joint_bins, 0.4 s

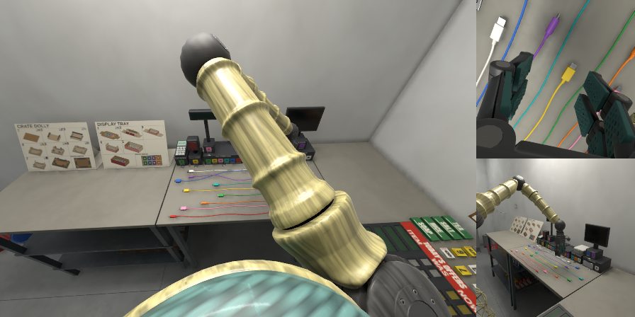R joints 118 -9 -49 115 73 -45 13, 577 -541 129, -2 -5 -100, -98 19 1, 61. Torso joints 727. Base. Head -27 42. Camera 125 -39 762, 66 -34 -67, -46 -89 0

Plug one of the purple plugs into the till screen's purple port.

115 125 128 118 134 123 181 140 127 128 128 128 128 128
